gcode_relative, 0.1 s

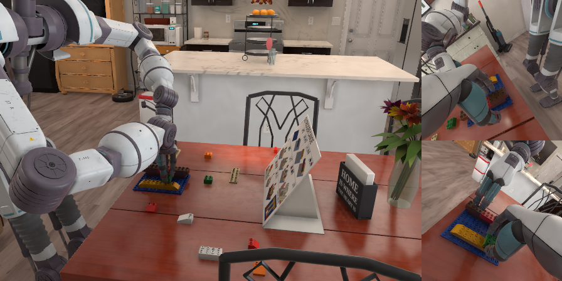R 424 158 836, 0 1 -100, -10 99 1, 26, tips 21 35 153, 34 81 155, 9 81 154. L 324 272 856, -1 0 -100, -12 99 0, 59, tips 22 -18 153, 34 -97 155, 9 -97 154. Base. Camera 905 -961 1452, -25 90 -36, 96 27 1

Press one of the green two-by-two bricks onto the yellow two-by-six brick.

T1 G91 G1 X0.0 Y0.0 Z0.0 A0.0 B0.0 C0.0 S10.5
T2 G91 G1 X0.0 Y0.0 Z0.0 A0.0 B0.0 C0.0 S58.3
